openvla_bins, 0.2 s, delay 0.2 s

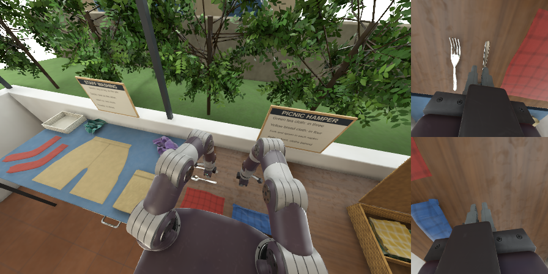R 240 311 921, 0 66 75, 29 -72 63, 13. L 24 268 960, 0 66 75, -28 72 -64, 13. Base. Head 15 48. Camera 959, 0 -67 -74

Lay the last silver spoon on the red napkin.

127 128 128 128 128 128 35 127 128 129 128 128 128 35 128 128 128 128 128
